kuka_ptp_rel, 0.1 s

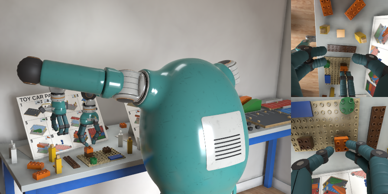R joints 97 -11 -68 39 73 -85 -24, 435 216 77, -1 1 -100, -5 100 1, 22, tips 0 -20 145, 12 20 146, -12 19 147. L joints 82 96 -78 118 -86 72 44, 398 372 158, 1 0 -100, 100 5 1, 43, tips 0 31 130, 12 -29 131, -12 -30 131. Torso joints 456. Base. Camera -1074 863 714, 82 -51 -25, -53 -85 3

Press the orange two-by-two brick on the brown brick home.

R: PTP_REL {A1 -0.16, A2 0.47, A3 -0.07, A4 0.79, A5 -0.04, A6 -0.38, A7 0.30}
R: GRIP(15.2)
R: SET_thumb({thumb_x 0.0, thumb_y 3.6, thumb_z 0.0})
R: SET_index({index_x 0.0, index_y -4.4, index_z -0.4})
R: SET_middle({middle_x 0.0, middle_y -5.1, middle_z -0.4})
L: GRIP(43.3)
